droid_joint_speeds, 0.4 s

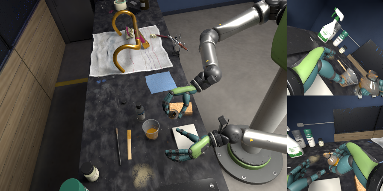R joints 72 8 -73 77 10 -67 116, 731 86 148, 53 49 -69, 81 -53 25, 36, tips 15 19 125, 21 70 125, 4 70 125, -13 70 122, -28 90 109. L joints 38 27 -34 82 -1 -29 124, 768 180 95, 70 -69 -20, -70 -71 0, 96, tips 15 8 124, 21 -102 125, 4 -102 126, -12 -103 122, -28 -101 104. Camera 924 542 825, -12 -66 -75, -95 30 -11

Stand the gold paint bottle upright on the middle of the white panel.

[-0.33, -0.04, 0.06, 0.12, -0.45, 0.28, 0.67, 0.78, 0.003, 0.000, -0.002, 0.000, -0.004, 0.001, 0.000, 0.000, 0.000, 0.000, 0.000, 0.000, 0.000, 0.000, 0.000, 0.13, 0.49, -0.13, 0.06, 0.48, 0.13, -0.02, 0.01, 0.000, 0.000, 0.000, 0.000, 0.000, 0.000, 0.000, 0.000, 0.000, -0.003, 0.001, 0.000, 0.000, 0.000, 0.000]
